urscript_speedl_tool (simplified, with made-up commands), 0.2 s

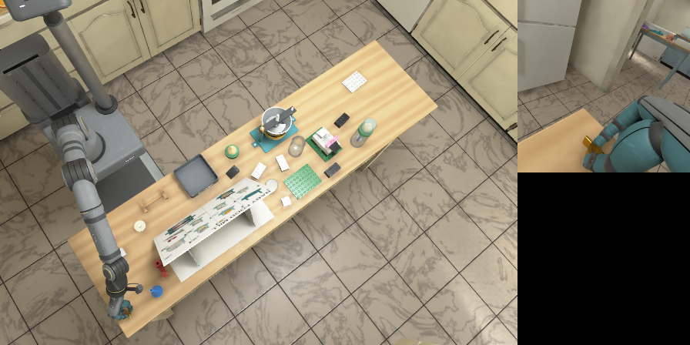R -353 1474 -24, 32 92 -22, -57 0 -82, 4, tips 13 26 104, 13 50 106, 6 37 58. Base. Camera 1500, 6 95 32, 100 -7 0

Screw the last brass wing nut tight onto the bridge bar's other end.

speedl(in_tool([0.054, -0.079, -0.170, 0.12, 0.00, -0.28]), a=5)
rq_move(255)
set_thumb([0.000, 0.000, 0.000])
set_index([0.000, 0.000, 0.000])
set_middle([0.000, 0.001, -0.012])
set_base([0.000, 0.000, 0.00])
